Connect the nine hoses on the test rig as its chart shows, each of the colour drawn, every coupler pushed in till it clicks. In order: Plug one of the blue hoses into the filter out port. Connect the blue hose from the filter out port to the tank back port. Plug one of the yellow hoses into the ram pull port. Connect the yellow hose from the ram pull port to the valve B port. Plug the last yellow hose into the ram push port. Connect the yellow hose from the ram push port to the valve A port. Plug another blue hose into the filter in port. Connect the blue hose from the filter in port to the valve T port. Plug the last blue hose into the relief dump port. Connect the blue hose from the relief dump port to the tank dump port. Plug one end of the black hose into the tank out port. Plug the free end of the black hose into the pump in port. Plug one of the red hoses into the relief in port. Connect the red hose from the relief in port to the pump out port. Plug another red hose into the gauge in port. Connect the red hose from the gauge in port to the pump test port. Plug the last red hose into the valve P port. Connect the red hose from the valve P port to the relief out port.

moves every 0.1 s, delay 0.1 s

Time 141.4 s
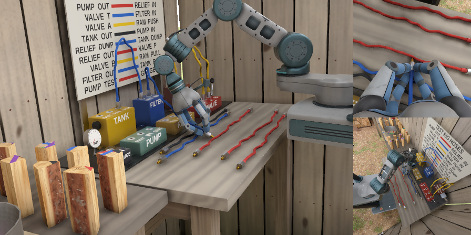C515 R515606588546588491425534443012t500485658i517500657m500517658r480500657e541503593

Rt500500499i495500500
Ri495500500
Ri497500500
Rt500509496i489500494m500487494r512500495
Rt500517491i478500485m500476486r524500487
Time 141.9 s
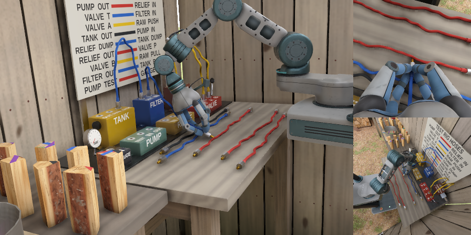C515 R515606588546588491425534443013t500486657i512500658m500518658r479500657e541503593

Rt500522487i470500477m500468479r532500480
Rt500515492i478500485m500476486r523500487
Rm500477486r523500487
Rt500515492i477500484m500474484r525500485
Rt500517490i474500481m500472481r528500482
Rt500518489i473500480m500470480r530500481
hold
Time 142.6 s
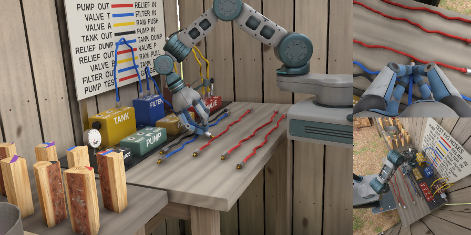C515 R515606588547588491426534442005t500491655i509500656m500515657r482500657e541503593

hold
R500494500
R500486501500501502500e510492503
R501477506501503504500e519485506
R503470513502505507500t500512493i480500487m500478486r522500487
R504468525503507510500i482500488m500479487r520500488
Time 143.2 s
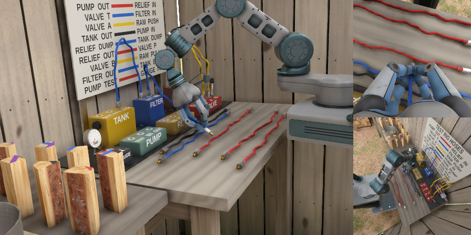C515 R515600589544589491423532444004t500491655i509500656m500515657r483500657e545500594

R505472537504509511500t500513492i479500486m500476485r523500486
R507477547505510512500t500516490i476500483m500473482r526500483
R507481551505510513500t500517489i473500480m500471480r529500481
R507483553506510513500
R507484553507510513500
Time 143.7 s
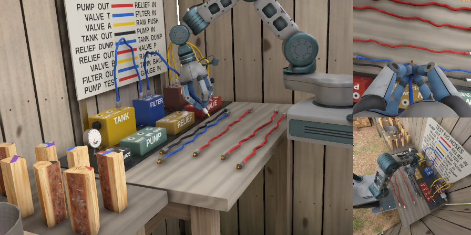C515 R518586612520598493409516461004t500491655i509500655m500515657r483500656e568487605

R507484553507509512500
R507483553508509512500t500515491i476500483m500474483r526500484
R507483553509510512500t500511494i482500488m500479487r520500488
R507483553509510512500t500512493i480500487m500478486r522500487
R507484553509510512500t500514492i477500485m500475484r525500485
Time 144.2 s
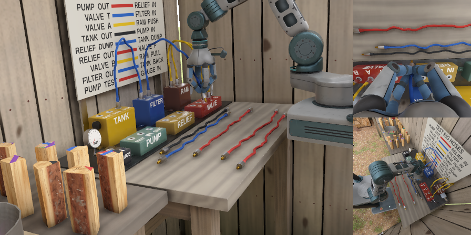C515 R520578637499600503403500477004t500491655i509500656m500515657r483500656e581483610

R507486552509510511500t500516490i475500482m500472481r528500482
R504492548510510511500t500517489i473500480m500471480r529500481
R500500544510510510500
R496513535510509509500
R493523525509507508500
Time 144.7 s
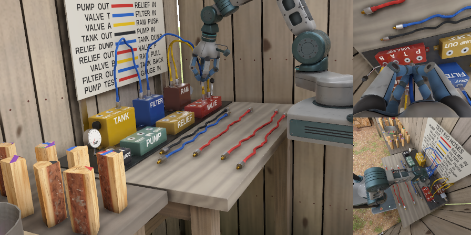C515 R522573664481596521402482493004t500491655i509500655m500515657r483500656e590482614

R494527515506505505500
R495525507504503503500
R496518503502502502500
R498510500
R499504500t500512493i480500487m500478486r522500487
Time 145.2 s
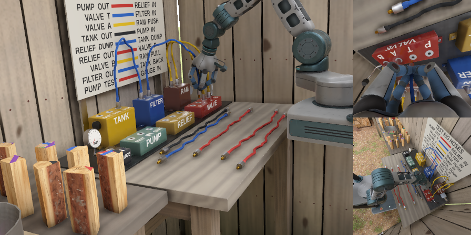C515 R519585673475591533403474500004t500491655i509500655m500515657r483500656e585486618

Rt500511494i482500488m500479487r520500488
hold
R500500499
hold
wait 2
R501504500496500499500
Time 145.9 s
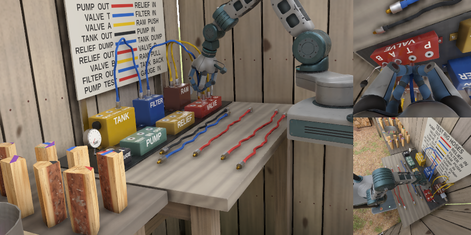C515 R519586673475591532403474500004t500491655i509500656m500515657r482500656e584486618

R501507499493500499500
R500507501
R498505503
R496506503
R496506504
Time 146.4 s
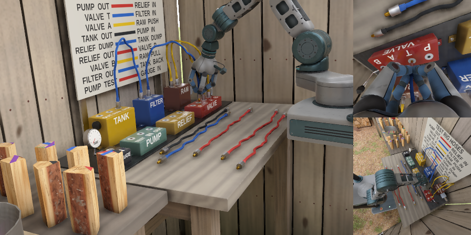C515 R519588673476593527403475501004t500491655i509500656m500515657r482500656e582488621

R498505503
R501504500t500514492i479500486m500476485r524500486e501504503
Rt500516491i476500483m500473483r526500484
Rt500517489i473500480m500471480r529500481
R499502500499500499500
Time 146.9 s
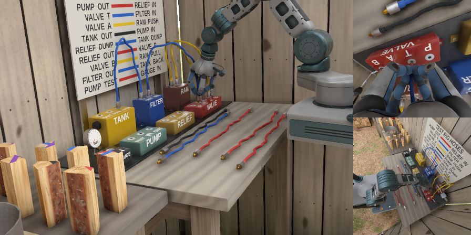C515 R518590673476593527403475501004t500491655i509500656m500515657r482500656e582489621

hold
hold
hold
R500506500t500520486i469500475m500466475r534500476
R500509500t500527479i460500463m500457462r543500464
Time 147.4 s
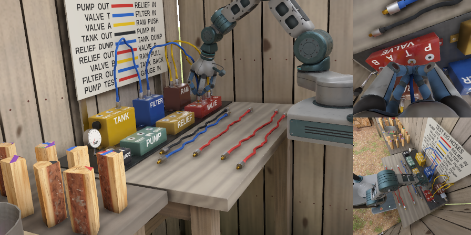C515 R518590673477593527403475501004t500492655i509500655m500515657r483500656e582489622

R500512500t500528478i459500461m500456460r544500462
R499513501
R500514500
R499517501
R499519501
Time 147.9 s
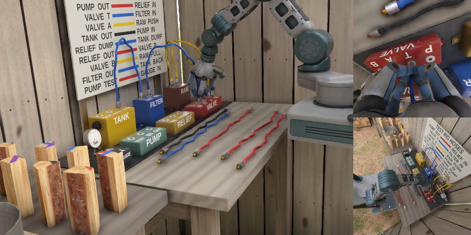C515 R518593673476593528403475501002t500492654i508500655m500514656r483500656e581490622

R500519500
hold
hold
R500511501t500527480i460500462m500457461r543500463
R500504501t500518488i471500475m500467474r534500475
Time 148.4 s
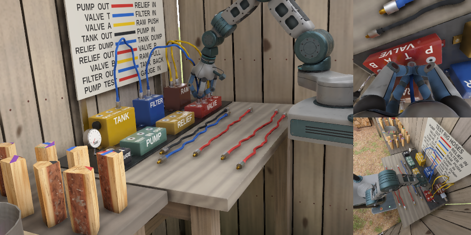C515 R518593674475593528403474501002t500492654i508500655m500514656r483500656e581490622

R500503501t500498499i495500494m500490493r511500493
R500503500t500484503i515500502m500510501r493500501
Rt500483504i517500503m500512502r491500502
Rm500513502r490500502
Rm500508501r491500501
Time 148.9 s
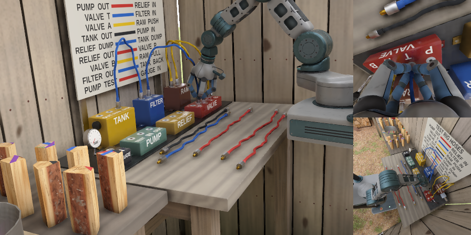C515 R518594674477593527403475501021t500480656i517500656m500520656r479500656e581490622

R500500501m500502500r494500501
Rt500499500
R500499501500500500500
hold
hold
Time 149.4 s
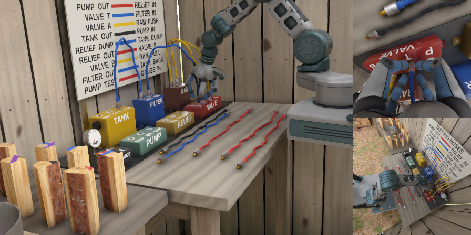C515 R518594673477593527403475502033t500474658i526500658m500526657r472500658e581490623

R501494499
R503488496r499500500
R508479492
R513474488500499500500
R518477485498496498500r501500500
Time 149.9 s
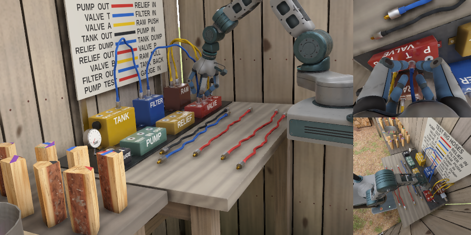C515 R521586670476593527403475501033t500474658i526500658m500526657r472500658e586486619

R521485484496492496500
R519495486494486494500r502500500
R517502489493481491500
R513505493492478489500
R510505494492476488500
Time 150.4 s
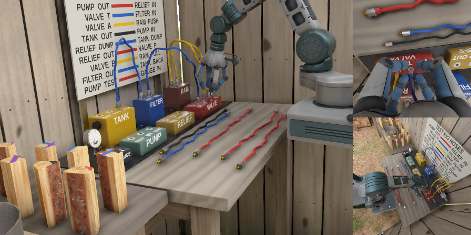C515 R530583664482597514403485480033t500474658i526500658m500526657r473500658e593483618

R508504495493476487500
R507503495494476486500
R507504495496476486500
R507504495497476486500
R507504494498476485500
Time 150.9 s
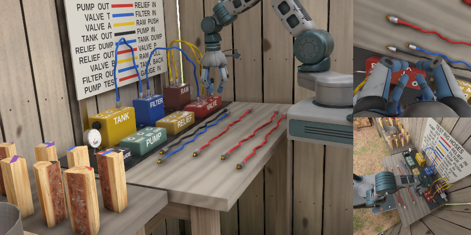C515 R535585661503600500419503441033t500474658i526500658m500526657r473500658e586487622

R506504493500476484500
R506504493502476484500
R507504493503476485500
R507504493505476485500
R507504493506476485500
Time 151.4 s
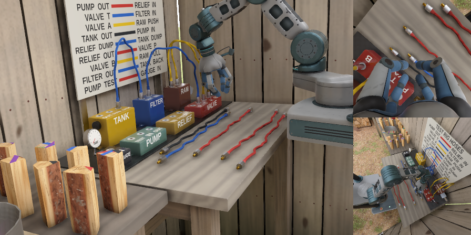C515 R540587658529595508456521413033t500474658i526500658m500526657r473500658e574492619

R507505493508476485500
R507506494509476485500
R505506495510476486500
R503508496511476487500
R502512497512477489500
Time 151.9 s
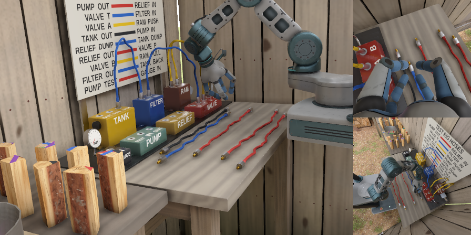C515 R543590655542583537503539408033t500474658i526500658m500526657r473500658e563493608

R501514498512478491500e488511480
R501516499510482493500
R501516499507488495500
R500512500504493498500
R499508500502497499500
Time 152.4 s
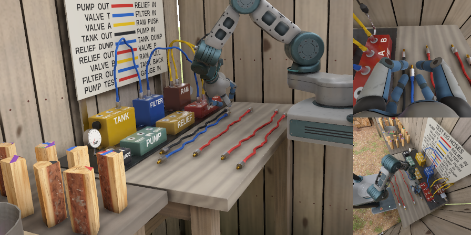C515 R544597655537569562537551422033t500474658i526500658m500526657r473500658e556499599

R501504500
hold
hold
hold
hold
R501504498
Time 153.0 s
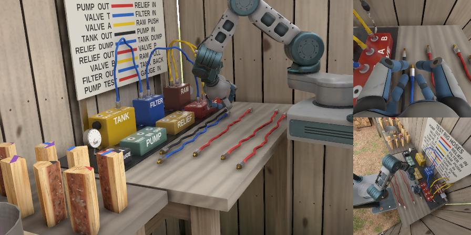C515 R544599655536568564538552423033t500474658i526500658m500526657r473500658e555500598

R502509497
R502515496500500501500
R502518497
R501516498
R501513499
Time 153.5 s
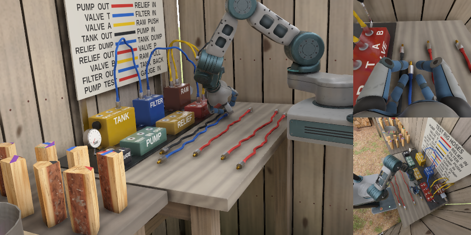C515 R545605654536568564537552423033t500474658i526500658m500526657r473500658e553503597

R500510500
R500507501
R497504502
R495503503t500505500i495500500m500496501r504500500
R496504503m500497501
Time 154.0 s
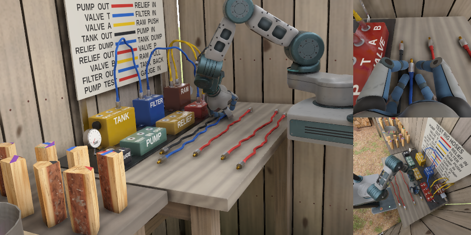C515 R544609654536568564537552423030t500474658i526500658m500524656r477500657e550506598

R499504501t500505500i495500500m500497501r503500501
R501505500t500505500i495500500m500497501r503500501
R502505501t500505500i495500500m500503501r497500501
R502505501t500505500i495500500
Rt500506500i495500500m500504501
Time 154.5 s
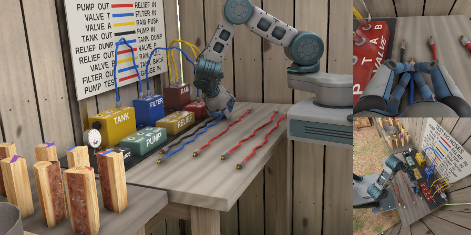C515 R543609654535568564537552423016t500482658i518500658m500518656r481500656e550507598

Rt500505500i495500500
Rt500506500i495500500
Rt500506500i495500500
Rt500506500i494500500
Ri494500500
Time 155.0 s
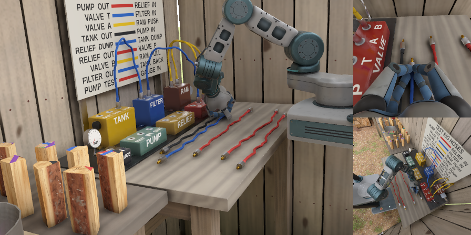C515 R543609654535568564537553423009t500490658i512500658m500518656r481500656e550507598

Rt500501499i493500499
Ri491500498
Rt500508496i489500494m500497499r503500499
Rt500517491i478500486m500485493r515500493
Rt500524486i467500476m500474485r526500485
Rt500525484i465500474m500472483r528500483
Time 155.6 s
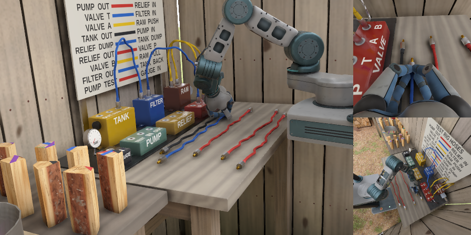C515 R543609654535568564537553423008t500491659i510500659m500518656r482500656e550507598

Rm500473483
R501504501
R501502501
R501498501499501499500
R501490500497502500500
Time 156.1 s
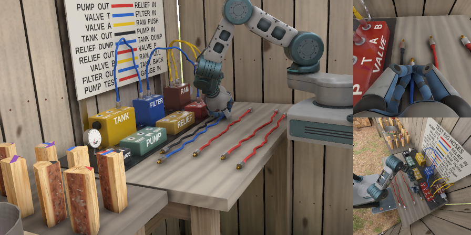C515 R543609654536568564537552423006t500492658i509500659m500517655r483500655e550507598

R500480500495504502500
R497473498492508505500t500518489i473500482m500481489r519500489
R491470495489512508500t500517490i475500483m500482490r517500490
R485472491486514511500t500519488i472500480m500479488r520500488
R481475486484516514500t500522486i469500477m500476485r524500485
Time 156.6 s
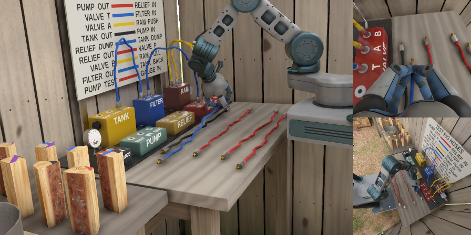C515 R541598652537579548522543413005t500492658i509500659m500517655r483500655e557497602

R477478482484518515500t500523485i466500475m500473483r526500483
R474480480485518516500e523490513
R472482479486518517500
R474482479487518519500
R474483479488518519500
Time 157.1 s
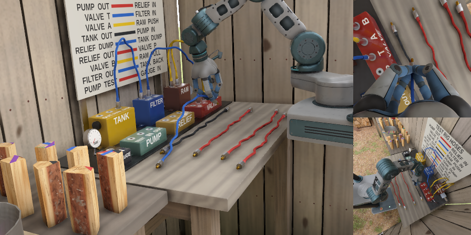C515 R528587641521597516483519403005t500492658i509500658m500516655r483500655e570490608

R474483478489518520500
R474483478490518521500
R474483477491518522500
R474484477492518522500
R474486477494518522500t500523485
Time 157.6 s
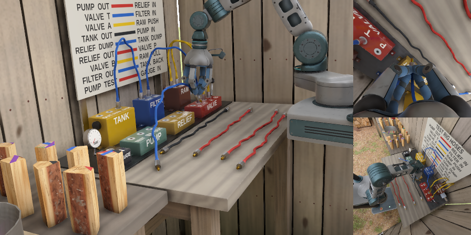C515 R513578629486599498451491413004t500492658i509500658m500516655r484500655e583484610

R473492480496517523500
R473501486497517523500
R475510492498516521500
R478518497500515518500
R483521499501511515500
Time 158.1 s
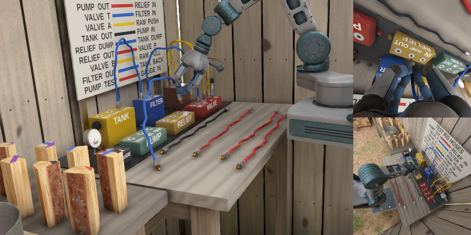C515 R497579622448585504435464433004t500492658i509500658m500516655r484500655e589481606

R488521500501507510500
R493517501500504506500
R496512500500502503500
R498506500
hold
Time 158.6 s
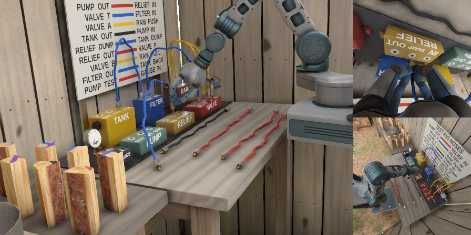C515 R493586622440579509435457438004t500493658i509500658m500516655r484500655e583484607

hold
hold
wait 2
R501503500498500500500
R502506500497500500500
R500507500
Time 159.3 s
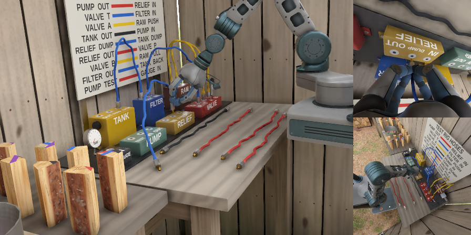C515 R493587622440580508435457438004t500493658i509500659m500516655r484500655e583484607

R497506500
R495505500
R495505501
R498505501
R500504500
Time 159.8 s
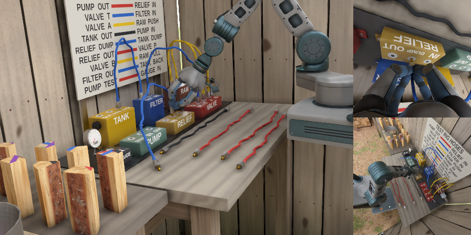C515 R492590623440580507434456439004t500493658i509500658m500516655r484500655e580486608

hold
hold
hold
hold
R501506500t500527482i462500469m500469478r531500479
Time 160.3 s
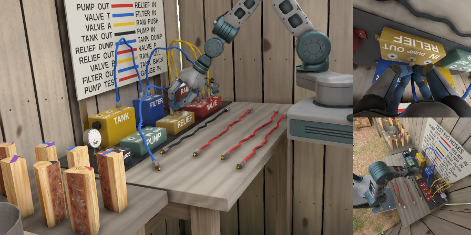C515 R492591623440579507435456439004t500493658i509500658m500516655r484500655e580486608

R502510500t500533474i453500455m500460467r540500467
R502513499t500534472i452500453m500459465r541500465
R502514499
R503515499
R503518500t500531476i455500458m500462470r537500470
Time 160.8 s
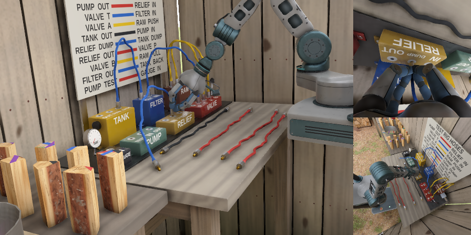C515 R492593623438578507435455438002t500494657i509500658m500515655r485500655e578487608

R502520500t500528480i458500464m500467476r532500476
R504521500t500528479i458500463m500468476r532500476
R503521500t500529479i457500462m500467475r533500475
Rt500530478i456500461m500466474r534500474
Rt500530477i456500459m500465472r535500472
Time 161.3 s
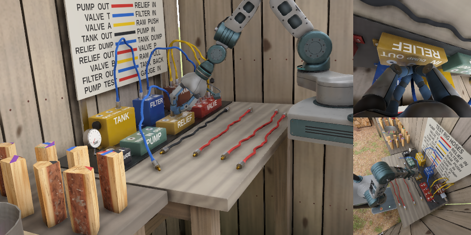C515 R493595622437577507436454438001t500494657i509500658m500514654r486500654e577488609

Rt500531476i455500458
Ri454500457m500464471r536500471
R501512500499500495500t500527479i458500463m500467475r533500475
R501505500t500510491i479500482m500483489r517500489
R500502500t500488499i506500496m500504501r497500501
Rt500481501i517500499m500512504r488500504
